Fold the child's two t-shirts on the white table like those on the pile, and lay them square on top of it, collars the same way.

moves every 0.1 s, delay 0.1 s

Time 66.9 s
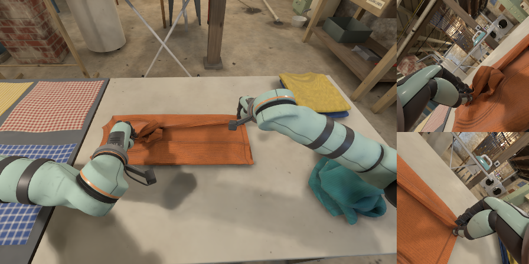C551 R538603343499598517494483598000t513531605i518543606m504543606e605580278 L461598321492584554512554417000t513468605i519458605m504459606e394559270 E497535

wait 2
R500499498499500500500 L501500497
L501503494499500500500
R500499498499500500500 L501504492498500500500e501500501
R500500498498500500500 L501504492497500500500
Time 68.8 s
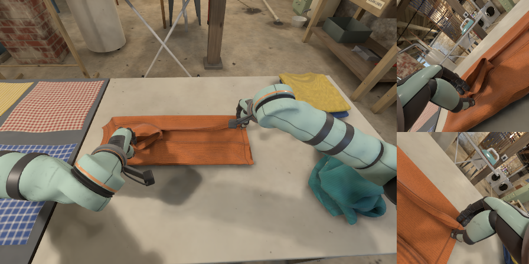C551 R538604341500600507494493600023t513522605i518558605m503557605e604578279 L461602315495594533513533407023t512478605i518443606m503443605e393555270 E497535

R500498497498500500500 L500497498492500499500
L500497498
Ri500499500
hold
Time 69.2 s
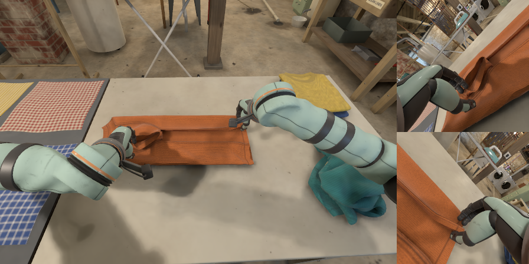C551 R538604340500600505494495600024t513521604i518558605m503557605e604578279 L461602314496596526513526404024t513479605i518442605m503442605e393553270 E497535

hold
R501498492499500500500 L501499494497500499500
R501498485497500500500 L502499488494501499500e500493500
R501498482496500500500 L502499487493502499500
R501498483497500500500 L502499488492503499500
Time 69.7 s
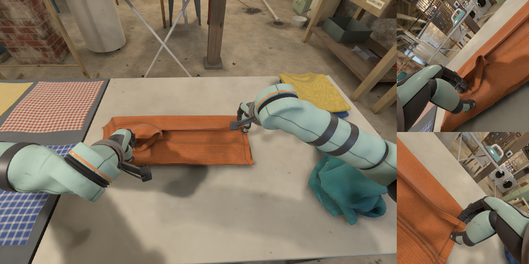C551 R538604335500600502494498600024t513521604i518557605m503558605e606577279 L462602311498598519512519403024t513479605i518442605m503442605e392551270 E497535

R501497486498500500500 L500497490493503500500
R502494488 L499493492494502500500
R503489489 L498489492494502499500
R503484490 L497485493494502499500
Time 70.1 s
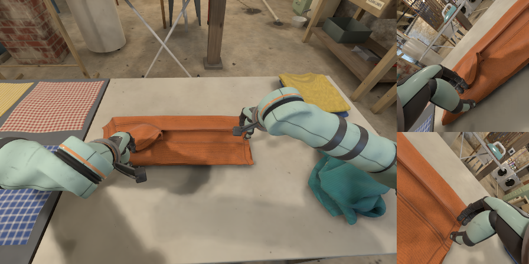C551 R539602330500600500494500600024t513521604i518557605m503558605e608576278 L462600307499600509509509401024t513479605i518442605m503442605e390547268 E497535

R502479492 L495481494495501500500
R502477494 L495479495496501500500
R501477495 L495479496496502500500
R501479497 L495480497496502500500
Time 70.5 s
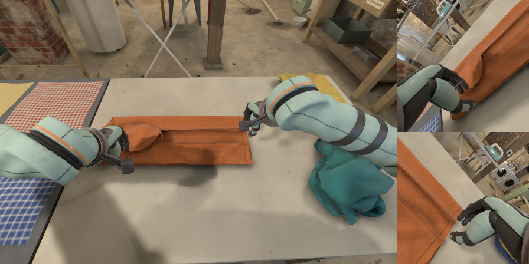C551 R540593327499600500494500600024t513521604i518557605m503558605e609569279 L460592305500600502506502400024t513479605i518442605m503442605e388540265 E497535

R501487499 L497487498
hold
R500498499
hold
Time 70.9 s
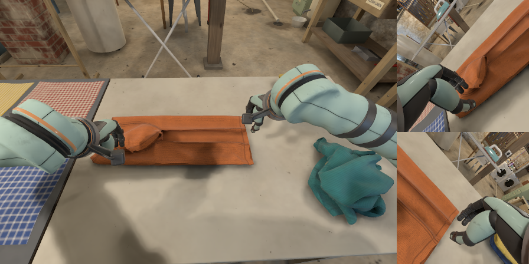C551 R540590327500600500494500600024t513521604i518557605m503558605e610567280 L459589304500600500505500400024t513479605i518442605m503442605e387538263 E497535

R499498499t500497500i500504500m500503500 Lt500502500i500498500m500498500
R494496497500496500500t500496500m500504500 L497497502500503500500t500503500i500497500m500497500
R489494496500492500500 L494496505500507500500
R485493495500490500500 L493495506500509500500
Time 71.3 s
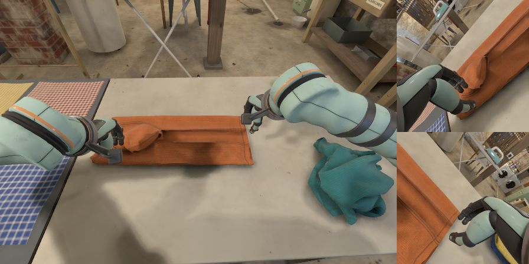C551 R538589327500600500488500599031t513518604i518561605m503561605e608567281 L457589306500600500500500400029t513481605i518440605m503440605e385538261 E497535

R484493495500489500500 L492495507500509500500
R484494494500488500500 L492495508500509500500
R482494494500488500500 L492495508501510500500
R481494494500487500500 L493496508501510500500
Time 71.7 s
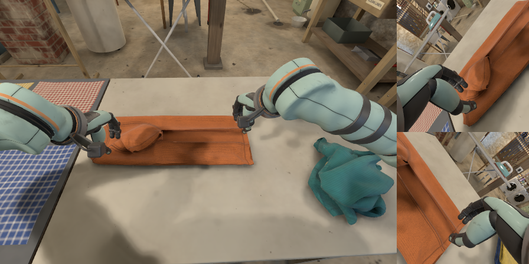C551 R530587325500600500471500596032t513517604i518561605m503561605e605568283 L454587309500600500486500401030t513482605i518439605m503439605e382538256 E497535

R480494494500487500500 L492496508500510500500
R479495493500487500500e485508507 L492496508500511500500
R478495492500486500500 L492496509500511499500
R477495493500486501500 L492497510500511500500
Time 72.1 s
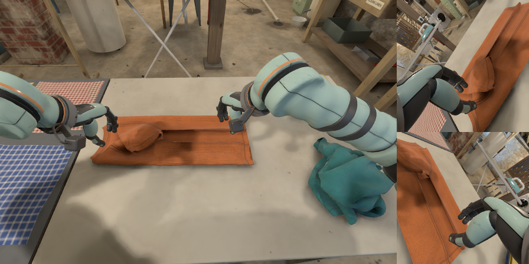C551 R521585322501600500452501588032t513517604i518561605m503561605e599570286 L450586313500600500470500405030t513482605i518439605m503439605e380538251 E497535

R476496493500486501500 L493497510500512500500
R475497492500485500500 L493498510500512500500
R475497491500485500500 L493498510501512500500
R474497492500485501500 L493498510501513500500
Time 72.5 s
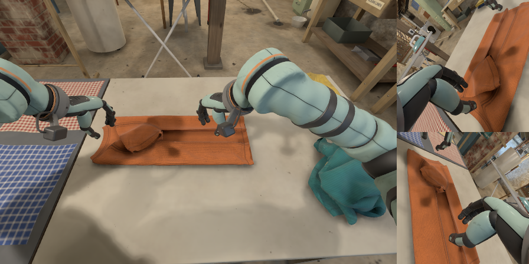C551 R510584319500600500434501575032t513517604i518561605m503561605e592571289 L447586318500600500453500412030t513482605i518439605m503439605e379538250 E497535

R473497492500484501500e477508506 L494498511500513500500
R472497491500484500500e475508506 L495498511500513500500
R471498491501485500500 L495498511500513500500
R470499491501485501500 L496499511500513500500
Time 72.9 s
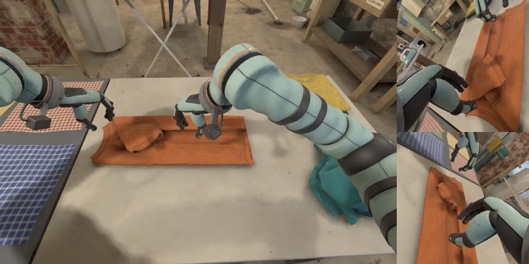C551 R497584315501600500418501557032t513517604i518561605m503561605e581573292 L444585324501600500436500423030t513482605i518439605m503439605e380540251 E497535

R469499492500484501500 L496499511501513500500
R467499492500484500500 L497499512501514500500
R465501492500485500500 L496501512500514501500
R464501493500485501500e465505500 L497502512500514501500
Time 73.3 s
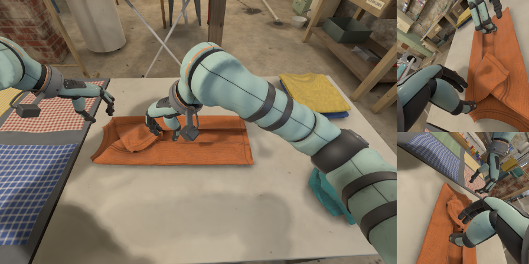C551 R482585312501600500406501535032t513517604i518561605m503561605e568573294 L442586329501600500421500438030t513482605i518439605m503439605e382544256 E497535

R464502494500485501500e464505498 L497502512500513500500
R463503495500485501500e464502498 L497502511501513500500
R463504495501486501500e465498497 L497503511501513500500
R465505495501486500500e469491498 L497504511500512501500
